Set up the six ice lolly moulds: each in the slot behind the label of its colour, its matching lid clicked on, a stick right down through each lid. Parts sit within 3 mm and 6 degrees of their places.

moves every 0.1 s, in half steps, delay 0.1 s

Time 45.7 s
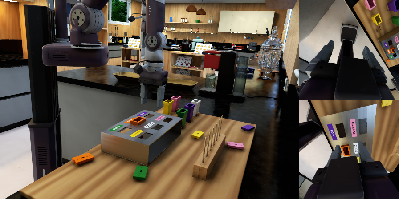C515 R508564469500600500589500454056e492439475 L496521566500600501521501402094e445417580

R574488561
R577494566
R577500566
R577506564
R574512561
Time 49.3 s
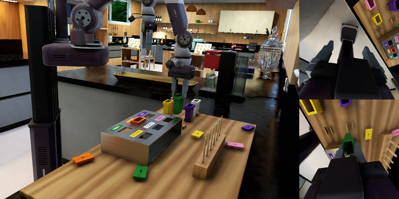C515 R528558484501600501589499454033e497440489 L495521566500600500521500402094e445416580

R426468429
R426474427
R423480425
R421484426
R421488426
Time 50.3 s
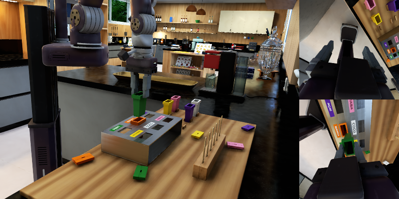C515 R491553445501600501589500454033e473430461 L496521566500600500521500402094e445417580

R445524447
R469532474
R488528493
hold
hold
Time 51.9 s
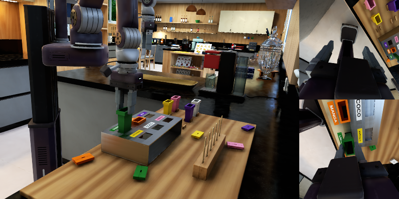C515 R483566437500600500589500454033e474443448 L496521566500600500521500402094e445417580

R499554502
R497542503e507544488 Le500498500
R497530503e500532498 Le502498500
R499514502e498516499
Re500506498
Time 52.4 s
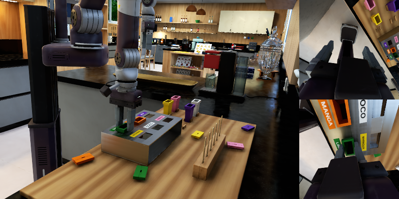C515 R483579437500600500589500454033e477453445 L496521566500600500521500402094e445416580

hold
hold
R499500502500500500523e493502506 Le502500500
Re494502508
hold
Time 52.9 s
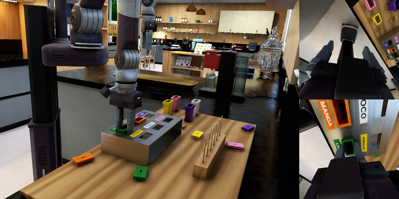C515 R483579437500600500589500454033e476453446 L496521566500600500521500402094e446416580

hold
hold
R498498500
R499494502
R499478506
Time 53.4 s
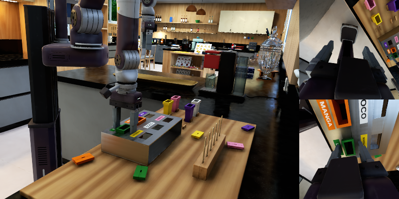C515 R483579437500600500589500454056e476453446 L496521566500600500521501402094e445416580

R503462514
R515452538
R529450565e522454552 Le502500500
R538458584e534460566
R542470591e537472571
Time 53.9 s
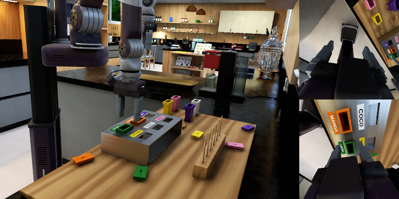C515 R489568449501600499589499454056e480442458 L495521566500600500521501402094e446416580

R544478594e540478575 Le504498499
R545482596e540484577 Le502502500
R545486596
R547486596
R549488595
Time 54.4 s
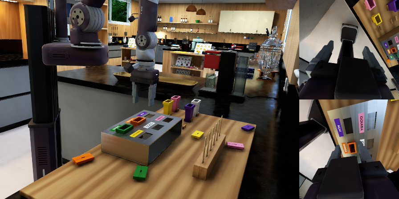C515 R500564473501600500589499454056e491438478 L496521566500600501521501402094e446416579

R549490595e513498583
R549494597e507502583
R547496598
R545500598
R545504598
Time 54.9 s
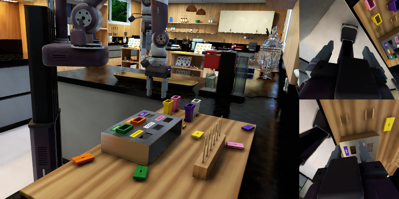C515 R513563499500600499589499454056e495439500 L496521566500600500521501402094e445416580

R547508598
R547510598
R543516595
R538522584
R525530554
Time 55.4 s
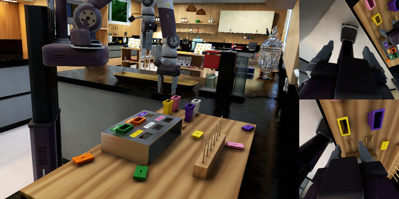C515 R525566525500600499589500454056e498447517 L496521566500600500521500402094e445416580

R510532524
R501522506
hold
hold
hold
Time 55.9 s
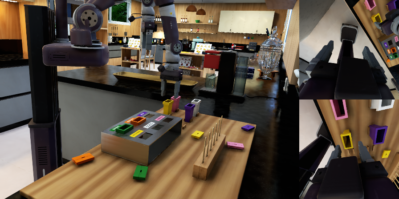C515 R527572530500600500589500454056e500451519 L496521566500600500521500402094e445416580

hold
R495506505
R494516510
R496526507
R495532505
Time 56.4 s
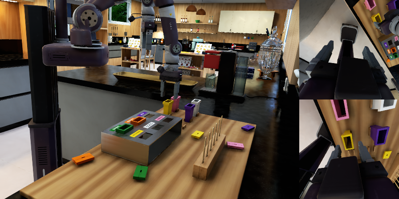C515 R527574531500600500589500454056e501454520 L496521566500600500521500402094e445416580

R497528503
R498520500
R498510499
hold
hold
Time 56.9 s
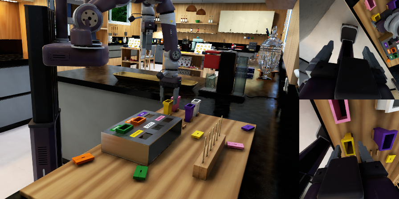C515 R527580531500600500589500454056e503458521 L496521566500600500521500402094e445416580

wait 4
R498498499
hold
hold
hold
R498498500498502500466
hold
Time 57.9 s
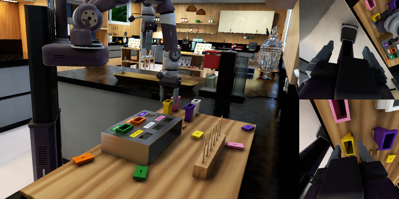C515 R527580531500600500589500454056e503458521 L496521566500600500521500402094e445416580

R498498500500500500500
hold
R498488499
R498472499
R495452489
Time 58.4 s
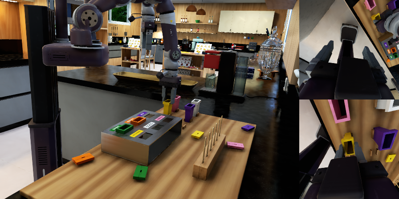C515 R527578531500600500588500453033e502456521 L496521566500600500521500402094e445416580

R491434471
R483432446
R476446423
R472460408
R473468402
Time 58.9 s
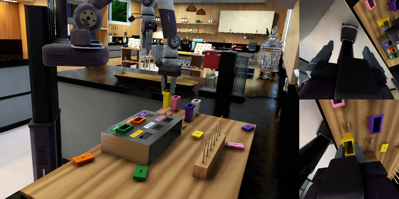C515 R522563515501600501588500453033e496441508 L495521566500600500521500402094e445416580

R473474400
R471478400
R471480400498500500500
R471482400
R470484398
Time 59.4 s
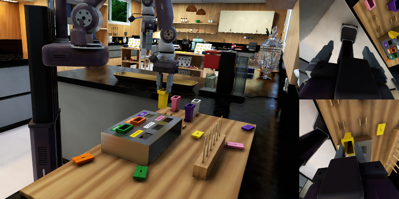C515 R517557491501600501588500453033e491435489 L496521566500600500521500402094e445416580

R472486398
R472486398
R472488398
R472490398498500500500
R470492398
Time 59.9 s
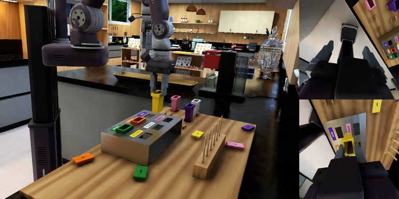C515 R510554463501600501588500453033e484433472 L496521566500600500521500402094e445416580

R470494398
R470498398
R473502400
R474508403
R479518427
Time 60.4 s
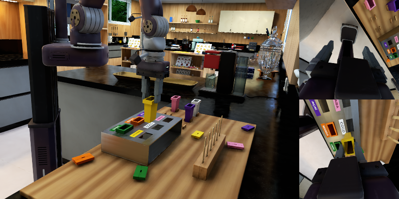C515 R502554433501600501588500453033e477436456 L496521566500600500521500402094e445416580

R488528464
R495524489
R498512499
hold
hold
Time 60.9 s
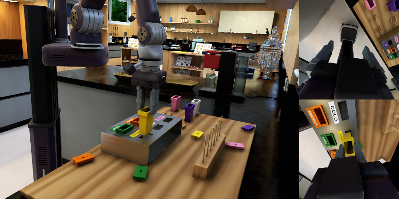C515 R501559427500600500588500453033e478440451 L496521566500600500521500402094e445416580

hold
hold
R499510504
R499526506
R499542504
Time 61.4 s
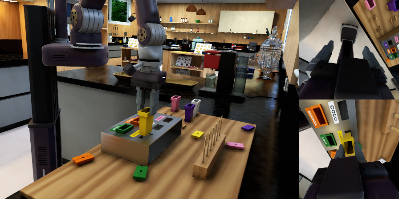C515 R501562428500600500588500453033e479443450 L496521566500600500521500402094e445416580

R499550502
R496556501
R496554501
R499542502
R499528502
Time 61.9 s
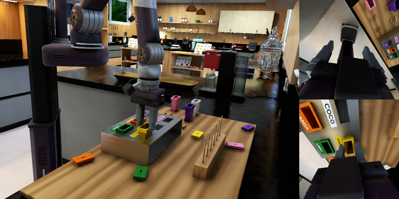C515 R501577428500600500588500453033e484454445 L496521566500600500521500402094e445416580

R497512503
R497502503
hold
hold
R496498501500500500523
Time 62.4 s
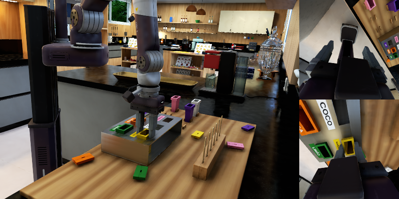C515 R501579428500600500588499453033e484456445 L496521566500600500521500402094e445416580

hold
R499498502
hold
R499494502
R499480504
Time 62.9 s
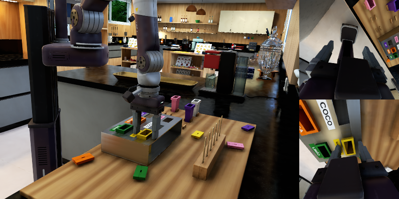C515 R501579428500600500588500453056e484455445 L496521566500600500521500402094e445416580

R505464513
R519452537
R531450563
R543458580
R549468589
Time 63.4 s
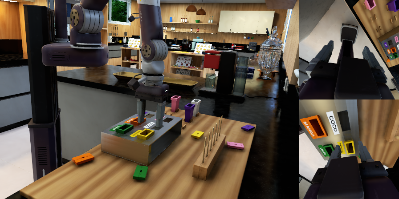C515 R507568437501600499588499453056e487446456 L496521566500600501521501402094e445416580

R550476593
R550482593
R552486593
R553490595
R551492597
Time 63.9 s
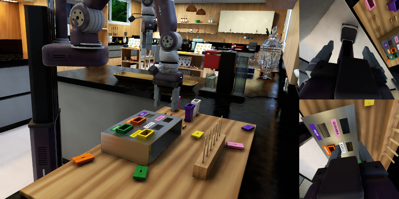C515 R521563462500600499588499453056e494443475 L496521566500600501521501402094e445416580

R551494597
R553496595
R553500595
R553502596
R553504595
